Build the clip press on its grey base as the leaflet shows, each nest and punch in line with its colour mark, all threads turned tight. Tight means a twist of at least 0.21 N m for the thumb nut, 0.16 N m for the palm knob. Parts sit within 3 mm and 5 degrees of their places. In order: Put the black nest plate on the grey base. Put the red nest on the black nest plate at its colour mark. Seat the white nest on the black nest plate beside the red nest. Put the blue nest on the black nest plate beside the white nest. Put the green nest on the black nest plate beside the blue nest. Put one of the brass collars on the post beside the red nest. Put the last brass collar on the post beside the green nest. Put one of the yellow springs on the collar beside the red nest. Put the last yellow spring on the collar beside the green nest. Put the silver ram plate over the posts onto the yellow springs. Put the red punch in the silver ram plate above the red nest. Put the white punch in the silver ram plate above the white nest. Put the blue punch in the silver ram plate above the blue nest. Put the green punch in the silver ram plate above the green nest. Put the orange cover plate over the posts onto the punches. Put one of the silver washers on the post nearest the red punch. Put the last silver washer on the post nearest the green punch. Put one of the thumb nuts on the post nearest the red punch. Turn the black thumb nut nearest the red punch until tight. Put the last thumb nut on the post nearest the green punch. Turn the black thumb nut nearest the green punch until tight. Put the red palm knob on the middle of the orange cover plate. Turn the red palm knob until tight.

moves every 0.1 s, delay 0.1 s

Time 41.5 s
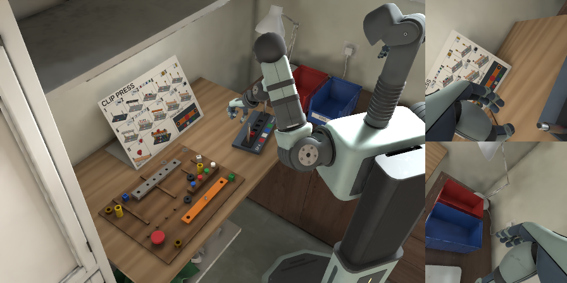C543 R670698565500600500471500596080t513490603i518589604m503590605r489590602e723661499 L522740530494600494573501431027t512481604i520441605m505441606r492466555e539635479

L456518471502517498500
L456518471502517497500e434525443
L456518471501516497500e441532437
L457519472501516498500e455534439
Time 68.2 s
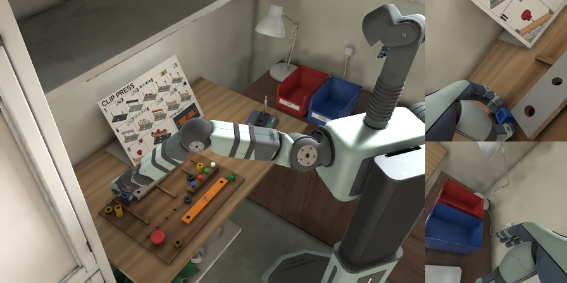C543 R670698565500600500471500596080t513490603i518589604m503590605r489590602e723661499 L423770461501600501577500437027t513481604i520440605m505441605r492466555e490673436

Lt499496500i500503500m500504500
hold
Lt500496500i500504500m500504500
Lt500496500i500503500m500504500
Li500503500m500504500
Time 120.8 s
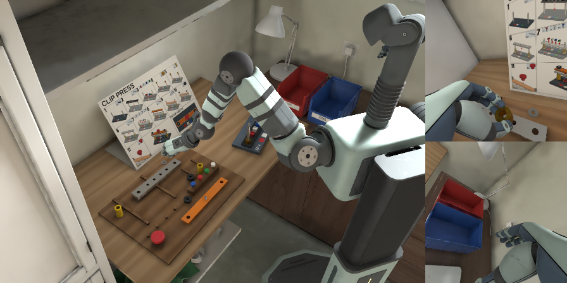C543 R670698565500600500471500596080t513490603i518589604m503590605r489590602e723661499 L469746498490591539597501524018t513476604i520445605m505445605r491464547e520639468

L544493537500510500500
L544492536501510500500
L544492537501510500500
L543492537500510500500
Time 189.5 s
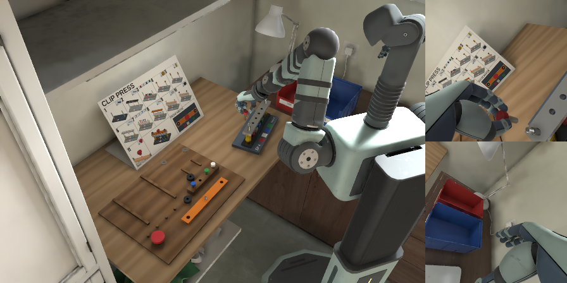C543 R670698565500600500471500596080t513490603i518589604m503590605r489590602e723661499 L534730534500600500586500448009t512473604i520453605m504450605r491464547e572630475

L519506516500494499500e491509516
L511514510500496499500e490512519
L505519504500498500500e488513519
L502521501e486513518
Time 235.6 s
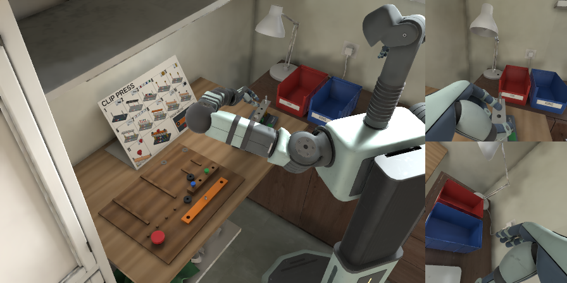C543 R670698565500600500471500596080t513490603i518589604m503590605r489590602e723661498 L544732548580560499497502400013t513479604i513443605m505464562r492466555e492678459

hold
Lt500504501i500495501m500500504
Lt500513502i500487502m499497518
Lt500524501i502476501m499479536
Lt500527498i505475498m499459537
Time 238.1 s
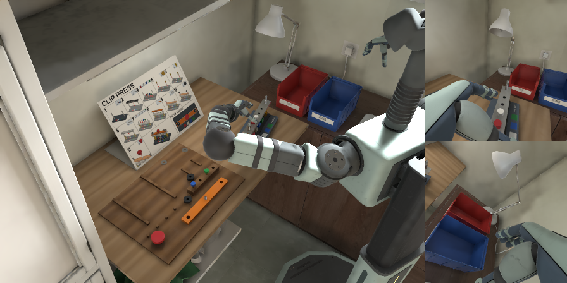C543 R659698571500600500453500588080t513490603i518589604m503590605r489590602e725661517 L539732530579560515517502401080t513510603i520414605m505410605r492466555e506678432

hold
hold
hold
hold
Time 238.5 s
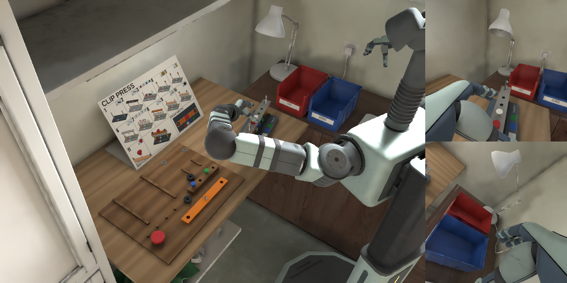C543 R659698571500600500453500588080t513490603i518589604m503590605r489590602e725661517 L539732530578560515517502401080t513510603i520414605m505410605r492466555e506678432

L498500495499498502500t500499500i500498499m500501500
L493501490498496504500t500496501i500501500m500502500
L486503483497492506500t500495502i500499500
L481505477496489508500t500491502i500501500m500503501r500500499
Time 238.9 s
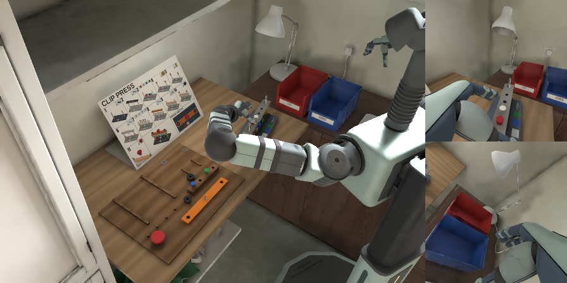C543 R660698571500600500453500588080t513490603i518589604m503590605r489590602e725661517 L537732528576563517521501402080t513508604i519416606m505412605r492466555e506677430

L478506472495488510500t500497500i501497499m500502500r500500501
L477506471495487511500t500497500i501501499m500505500
L476506471495486511500t500500499i501503499r500500501
L476506471494486511500t500496500i500507499m500506500
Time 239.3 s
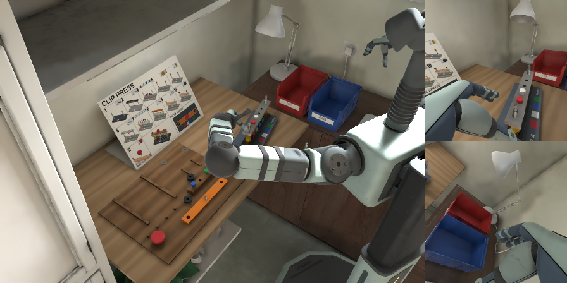C543 R659698571500600500453500588080t513490603i518589604m503590605r489590602e725661517 L527735517562574525539499408074t513504605i520418607m505416605r492466556e507677416

L476506471494487512500t500494499m500505500
L476506471494487512500t500492499i500506499m500506500
L477507472494486511500t500492500i500503500m500508500
L477507472493486510500t500496500i500504500
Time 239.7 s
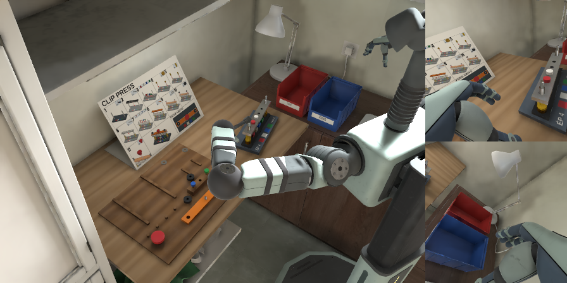C543 R659698571500600500453500588080t513490603i518589604m503590605r489590602e725661517 L516739506543585529556500417059t513496604i520426605m505422605r492466556e508683404

L476507472492486509500t500496500i500504500m500505500
L476506472491486508500t500496500i500504500m500505500
L476506472490486508500i500505500m500505500
L476506473489487507500t500496500i500505500m500505500
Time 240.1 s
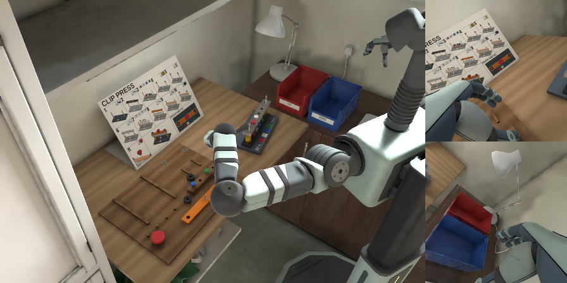C543 R659698571500600500453500588080t513490603i518589604m503590605r489590602e725661517 L506742494527593526572499430048t513491605i520431606m505430605r492466556e510692397

L476506473489487507500t500496500i500505500m500505500
L476507474490486507500t500496500i500505500m500505500
L476507473490486507500t500496500m500505500
L476507473489486507500t500496500i500504500m500505500
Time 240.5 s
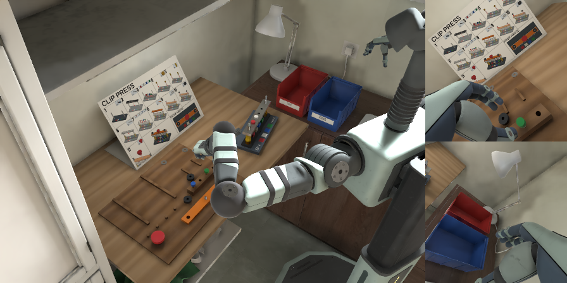C543 R659698571500600500453500588080t513490603i518589604m503590605r489590602e725661517 L495746483513598516584497446037t513486605i520437606m505436605r492466556e510692397

L477508474490487507500t500496500
L479511477491488506500t500498500m500501500
L485515483493491504500t500494499i500504499m500503499r500500498
L491519488495494503500t500498500i500501500m500501500r500500499
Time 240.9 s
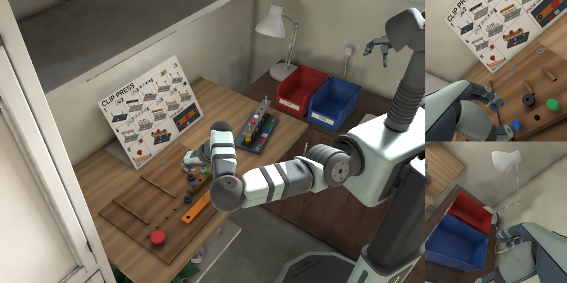C543 R659698571500600500453500588080t513490603i518589604m503590605r489590602e725661517 L484751472502600502593499464029t513482605i520441605m505440605r492466555e509688399

L496517494t500497500i500502500m500502500e498503503
L499512497t500501500i500499500m500500501r500500501e499505501
L501507499
Lt500501500
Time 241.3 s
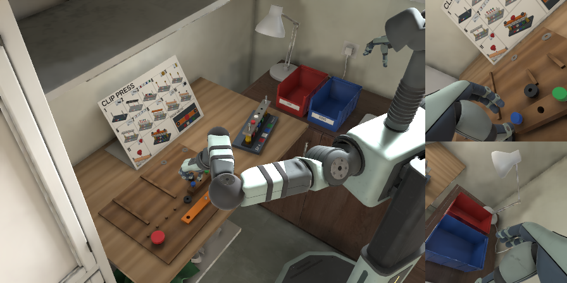C543 R659698571500600500453500588080t513490603i518589604m503590605r489590602e725661517 L483757471501600500594499466026t513480604i520442605m505441606r492466555e509689400

hold
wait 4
L501499500
hold
hold
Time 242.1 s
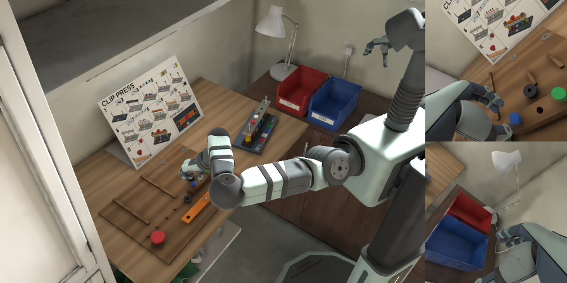C543 R659698571500600500453500588080t513490603i518589604m503590605r489590602e725661517 L483757471501600500594500466027t513481604i520441605m505441606r492466556e509688400

hold
L500500499
L501503499
L501505499
L501505500
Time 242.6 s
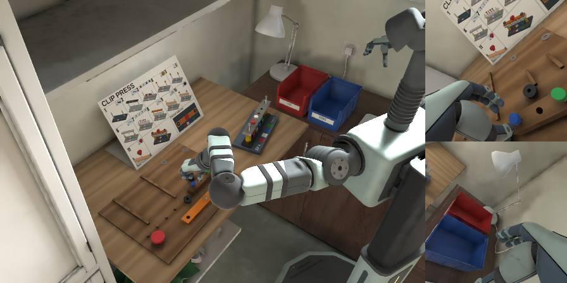C543 R659698571500600500453500588080t513490603i518589604m503590605r489590602e725661517 L483758471501600500594500466027t513481604i520441605m505441606r492466556e509688400

L501505499
L501506499
L501506499500501500500
L500505500
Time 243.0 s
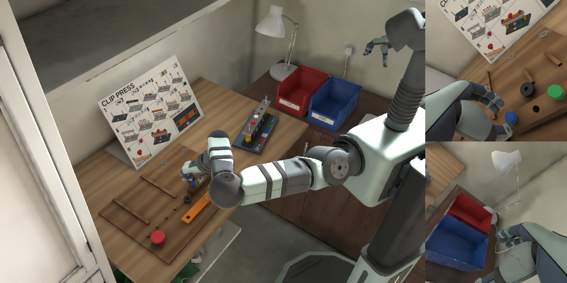C543 R659698571500600500453500588080t513490603i518589604m503590605r489590602e725661517 L483761471501600500594499466027t513481604i520441605m505441606r492466556e509689401

L500505499
L500505499
L501505499
L501505499
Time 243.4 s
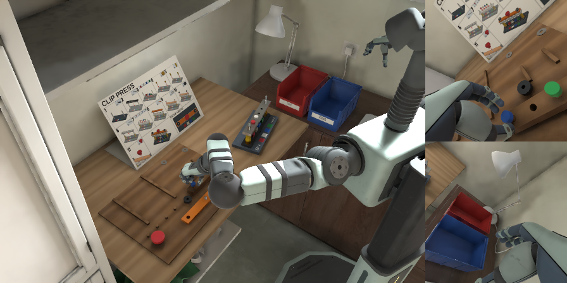C543 R659698571500600500453500588080t513490603i518589604m503590605r489590602e725661517 L483763471501600500594499465027t513481604i520441605m505441606r492466556e509689401

L501504500
hold
hold
L501499499m500501499
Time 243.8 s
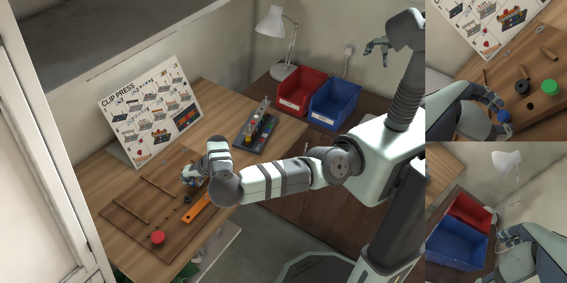C543 R659698571500600500453500588080t513490603i518589604m503590605r489590602e725661517 L483764471501600500594499465027t513481604i520441605m505441606r492466556e508689402

Lt500496500i500503500m500505499
Lt500495500i500504500m500505500
Lt500495500i500504500m500504500
Lt500496500i500504500m500504500
Lt500496500i500504500m500505500
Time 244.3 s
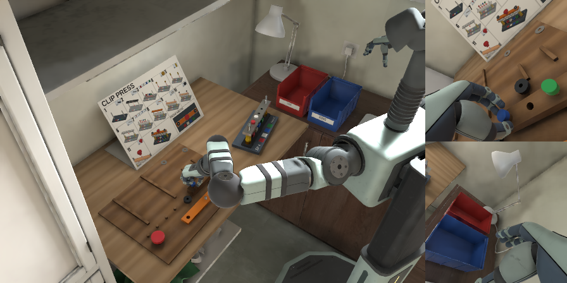C543 R659698571500600500453500588080t513490603i518589604m503590605r489590602e725661517 L483764471501600500594499465019t513477604i520445605m505446605r492466556e508689401

Lt500496500i500504500
Lt499500500i500504500m501500500
Lt500501500i500505500
Lt500495499i500501500m500503499
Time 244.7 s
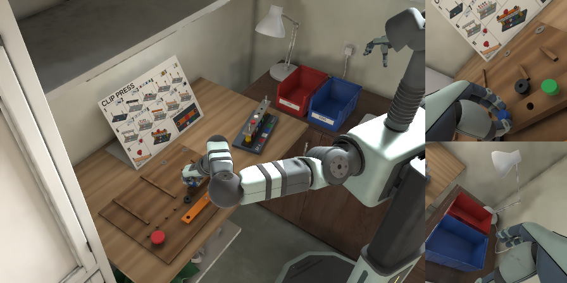C543 R659698571500600500453500588080t513490603i518589604m503590605r489590602e725661517 L483764471501600500594500465013t513475605i520448605m505449606r492466556e508689401

Lt501489497i499502499m500506498r500500498
Lt501488497
Lt501489497i499504498r500500497
Lt501489497i499505498m499506498
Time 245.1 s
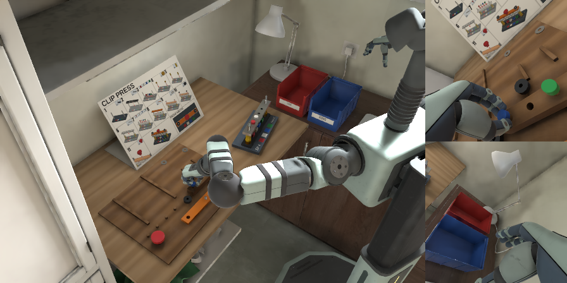C543 R659698571500600500453500588080t513490603i518589604m503590605r489590602e725661517 L483764471501600500594499465012t513473604i520449605m506449605r492466554e508689401

Lr500500498
Lr500500498
Lr500500498
hold
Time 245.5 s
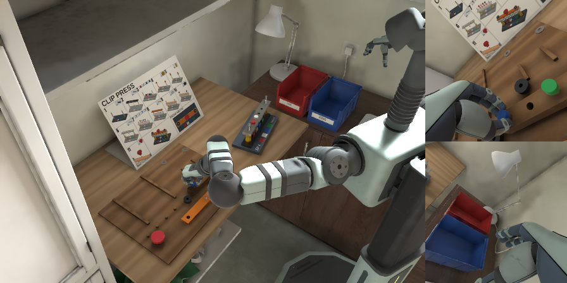C543 R659698571500600500453500588080t513490603i518589604m503590605r489590602e725661517 L483764471501600500594499465011t513473604i520449605m505449606r492466551e508689401

L500498499r500500498
L500495499
L501490499
L501485499r500499498
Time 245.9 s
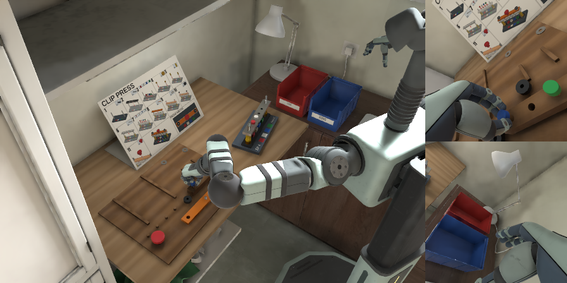C543 R659698571500600500453500588080t513490603i518589604m503590605r489590602e725661517 L483763471501600500594499465011t513473605i520449605m505449606r492466549e509689401

L502478500
L503472502
L508469508
L513469516t500489497m500506497r500499499
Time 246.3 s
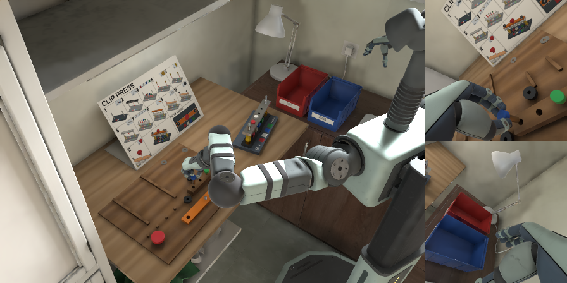C543 R659698571500600500453500588080t513490603i518589604m503590605r489590602e725661517 L484754472501600500594500465011t513473605i520449605m505449606r492465548e509688401

L519473525500501500500
L526479533e503449544
L530484539500502500500e510445555
L533487542t500488496r500499500e515452560
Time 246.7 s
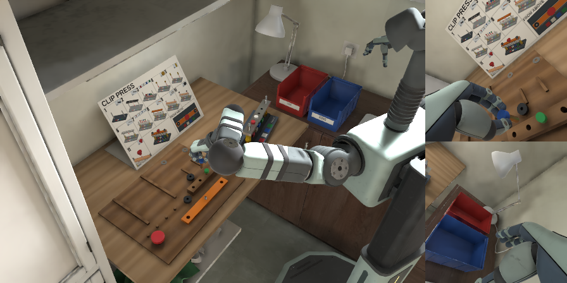C543 R659698571500600500453500588080t513490603i518589604m503590605r489590602e725661517 L492744484501600500593500464011t513473605i520449605m505449605r492464547e509671413

L534488542500502500500t501486495i499505498m500507497
L534488542t501485495i499506498m500508497
L534489542501502499500m500508496
L534489542
